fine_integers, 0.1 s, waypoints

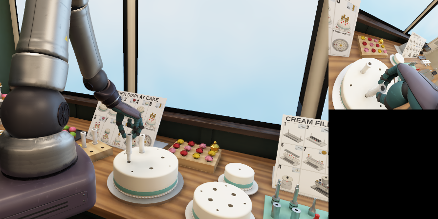R 387 224 1008, 0 1 -100, 97 -26 0, 17, tips 15 31 124, 24 62 125, 6 63 125, -10 43 56, -22 42 51. Base. Camera -14 -501 1343, 59 76 -28, 80 -60 4
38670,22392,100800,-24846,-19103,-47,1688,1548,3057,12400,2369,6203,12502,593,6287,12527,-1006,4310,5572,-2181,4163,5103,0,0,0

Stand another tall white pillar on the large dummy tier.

38711,22355,100799,-24932,-19027,-47,268,1560,3891,12168,2333,5857,12399,590,5646,12298,-1037,4255,5586,-2112,4079,5173,-5,-20,0
